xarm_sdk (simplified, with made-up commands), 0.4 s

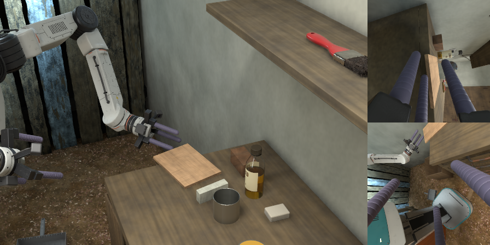R 421 -104 235, 9 80 -60, 97 -20 -11, 116. L 568 424 17, 98 -9 -15, 15 -1 99, 52. Camera 1154 -917 964, -33 79 -51, 93 36 -3
right.set_servo_cartesian([420.7, -104.5, 234.9, -169.3, -52.4, 70.0])
right.set_gripper_position(850)
left.set_servo_cartesian([568.4, 423.7, 16.5, 98.6, 0.1, 84.6])
left.set_gripper_position(378)

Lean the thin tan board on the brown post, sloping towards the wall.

right.set_servo_cartesian([421.7, -104.2, 234.6, -169.1, -52.4, 69.9])
left.set_servo_cartesian([606.5, 403.1, 10.9, 90.2, 0.2, 81.7])
